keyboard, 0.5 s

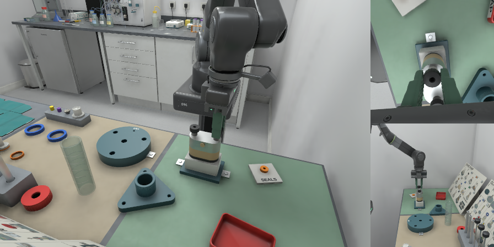R 85 288 424, 0 100 0, -37 0 -93, 24. Base. Camera 1279, 1 54 84, 100 -2 0

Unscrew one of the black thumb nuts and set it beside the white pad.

> d31 r9 w20 e19 x23
